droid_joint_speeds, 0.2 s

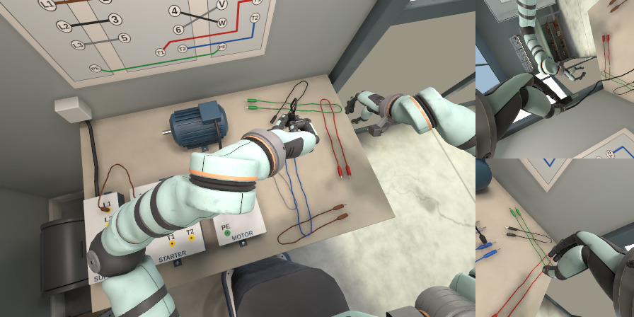R joints 107 85 -90 107 -118 70 -149, 555 -293 228, 0 0 -100, 100 0 0, 19, tips 13 24 104, 18 55 105, 3 55 105. L joints 90 39 -25 106 103 -84 -27, 491 -21 434, 80 -34 -48, 39 92 -1, 2, tips 14 -29 104, 13 -49 105, 6 -38 52. Torso joints 231. Base. Camera 332 142 781, 30 -14 -94, -27 -96 6

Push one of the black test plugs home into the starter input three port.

[-0.01, 0.02, 0.00, 0.00, 0.01, -0.01, -0.01, 0.76, 0.000, 0.000, 0.000, 0.000, 0.000, 0.000, 0.000, 0.000, 0.000, 0.01, -0.01, -0.01, -0.01, -0.01, 0.00, 0.01, 1.00, 0.000, 0.000, 0.000, 0.000, 0.000, 0.000, 0.000, 0.000, 0.000, 0.000, 0.004, 0.202, 0.00]
